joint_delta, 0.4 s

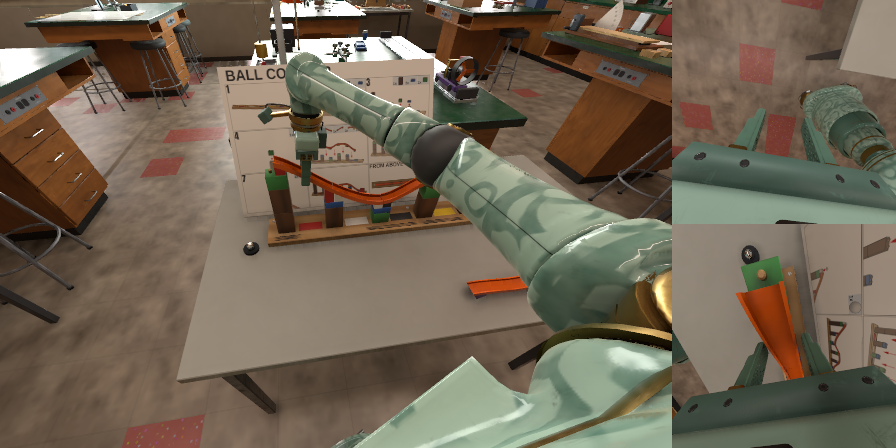R joints 87 24 -61 55 112 -121 -2, 645 -229 966, 4 9 -99, 93 -36 0, 47. L joints 83 74 -73 125 125 -114 62, 396 333 961, 1 -1 -100, -43 -90 0, 50. Torso joints 295. Base. Head -29 46. Camera 154 -39 1331, 60 -34 -72, -49 -87 0

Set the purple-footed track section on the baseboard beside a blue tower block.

R548496497490556441538500 B500500500
